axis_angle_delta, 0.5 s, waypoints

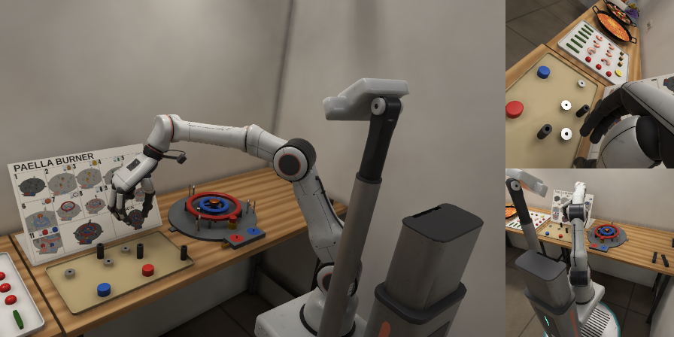R 549 421 116, 1 -8 -100, -4 100 -8, 33, tips 22 39 176, 33 93 178, 9 93 178, -14 57 93, -30 56 84. Base. Camera -480 796 760, 72 -57 -39, -58 -81 12

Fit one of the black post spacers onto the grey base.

position: -1.7 10.3 -0.7; rotation: 0.33 -0.01 -0.94 12.9; gripper: 3.3; thumb: 0.0 0.1 0.0; index: 0.0 0.0 0.0; middle: 0.0 0.1 0.0; ring: 0.0 0.0 0.1; little: 0.1 0.0 0.0
